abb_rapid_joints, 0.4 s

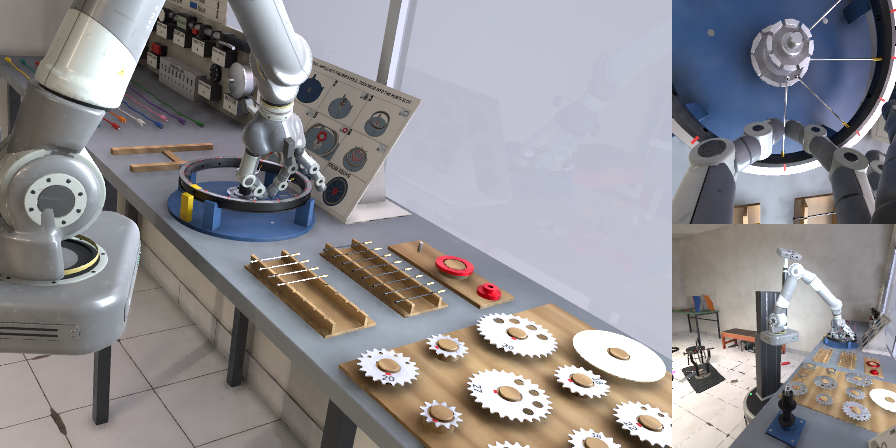R joints -20 16 31 118 -7 37 10, 378 416 80, 5 31 -95, 89 42 18, 0, tips 0 -12 176, 30 105 171, 0 10 178, -30 105 171. Torso joints 680. Base. Camera 231 -864 552, 21 90 -38, 98 -16 15
MoveAbsJ [-19.8,16.4,30.8,118.4,-6.6,37.2,9.9], vmax, fine, tool0;
g_MoveTo 0.0;
Set_thumb [0.0,-11.6,175.8];
Set_index [30.3,105.2,171.0];
Set_middle [0.0,9.6,177.9];
Set_ring [-30.3,105.5,170.8];
Set_torso [680.2];
Set_base [0.0,0.0,0.0];

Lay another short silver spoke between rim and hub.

MoveAbsJ [-41.5,17.0,18.2,117.1,-35.7,41.9,38.6], vmax, fine, tool0;
Set_thumb [0.0,-8.0,174.6];
Set_index [30.3,105.7,171.0];
Set_middle [0.0,3.8,175.6];
Set_ring [-30.3,105.9,170.6];
Set_base [-0.1,0.0,0.0];
